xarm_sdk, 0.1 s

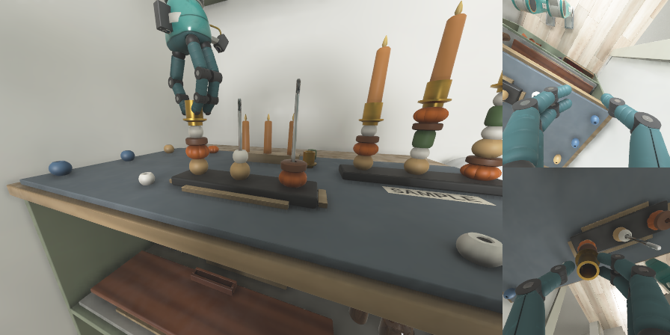R 512 76 158, 0 0 -100, -67 -74 0, 33, tips 0 -25 145, 12 24 146, -12 25 147. L 405 340 187, 0 0 -100, -9 100 0, 42, tips 0 30 146, 12 -29 146, -12 -29 147. Base. Head -4 16. Camera 185 -6 131, 96 -7 -27, -7 -100 0
right.set_servo_cartesian([512.4, 75.6, 157.8, -179.7, 0.0, -42.4])
right.set_gripper_position(220)
right.move_thumb(0.0, -25.4, 145.5)
right.move_index(11.5, 24.0, 146.2)
right.move_middle(-11.5, 24.6, 146.5)
left.set_servo_cartesian([404.6, 340.5, 187.4, -179.8, -0.2, -174.6])
left.set_gripper_position(285)
left.move_thumb(0.0, 30.4, 145.6)
left.move_index(11.5, -29.2, 146.4)
left.move_middle(-11.5, -28.9, 146.7)
base.move(0.0, 0.0, 0.0)
head.move(-4.0, 15.6)

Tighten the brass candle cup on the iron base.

right.set_servo_cartesian([512.5, 76.6, 157.8, -179.7, 0.0, -16.4])
right.set_gripper_position(225)
right.move_thumb(0.0, -25.0, 145.6)
right.move_index(11.5, 24.2, 146.1)
right.move_middle(-11.5, 25.1, 146.5)
left.set_servo_cartesian([405.0, 340.3, 187.3, -179.9, -0.2, -174.7])
left.set_gripper_position(289)
left.move_thumb(0.0, 30.9, 145.5)
left.move_index(11.5, -29.3, 146.3)
left.move_middle(-11.5, -29.0, 146.6)
base.move(0.0, -0.1, 0.0)
